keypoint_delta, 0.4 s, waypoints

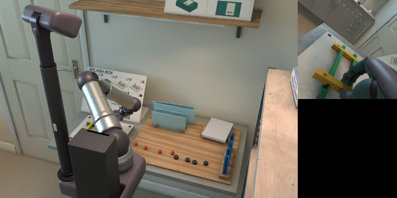R -225 1125 1497, -14 99 6, -91 -15 38, 8, tips 15 35 124, 24 58 125, 7 58 125, -10 43 56, -22 41 51. Base. Camera 1202, 0 53 85, 100 1 0

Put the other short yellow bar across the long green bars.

R501515499493499503507501497t502520493i498490497m499491496r500500500l501499501
